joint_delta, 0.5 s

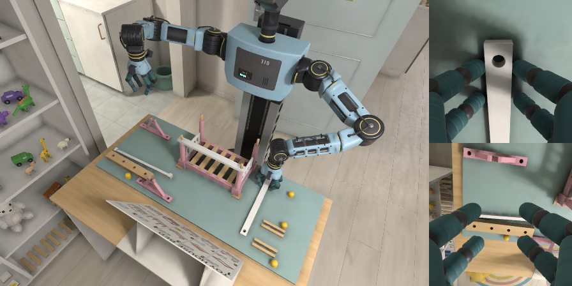R joints 101 74 -78 106 99 -110 -64, 423 -355 319, 0 0 -100, -15 99 0, 34, tips 19 -25 131, 19 25 131, -19 25 131, -19 -25 131. L joints 65 64 -94 121 66 -74 -27, 364 229 24, 0 0 -100, -2 100 0, 23, tips 19 18 131, 19 -21 131, -19 -24 131, -19 21 131. Torso joints 698. Base. Camera 1043 308 961, -60 -31 -74, -50 86 5

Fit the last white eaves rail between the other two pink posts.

R500499500500500500500501t500500501i500500500m500500501r500500501 L500499500498500499499481t500482492i500528487m500528488r500473488 B500500500
